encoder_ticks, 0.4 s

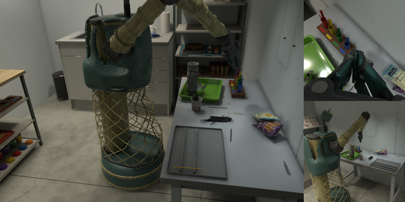R joints 133 16 44 108 -71 -26 35, 753 94 256, 35 37 -86, 69 -72 -3, 3. Torso joints 592. Base. Camera 874 -1502 778, -37 82 -45, 92 39 -4
3560,2226,2551,3278,1235,1755,2444,3,592,0,0,2048

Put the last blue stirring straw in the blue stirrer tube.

3588,2164,2494,3273,1128,1887,2555,5,592,0,0,2048
